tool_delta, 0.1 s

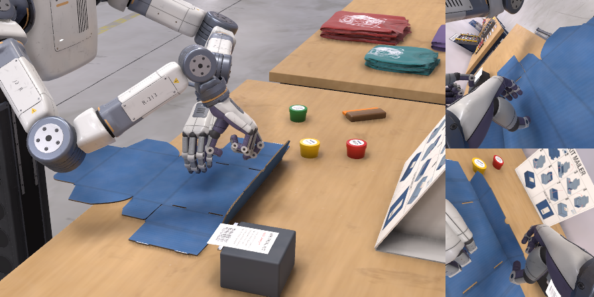R 17 649 1396, -17 98 -12, 98 18 7, 26, tips 16 18 107, 16 76 108, 6 43 74, -10 40 65, -21 39 59. L -55 715 1529, 9 99 -6, 39 2 92, 52, tips 15 -14 125, 21 -80 126, 4 -80 125, -12 -81 122, -28 -83 109. Base. Camera 1571, 0 41 91, 100 0 0

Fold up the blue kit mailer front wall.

R520544506501500517501t500499500i500500500m500500500r500500500l500500500 L500501500500500500501t500500500i500499500r500500500l500500500 B500500500
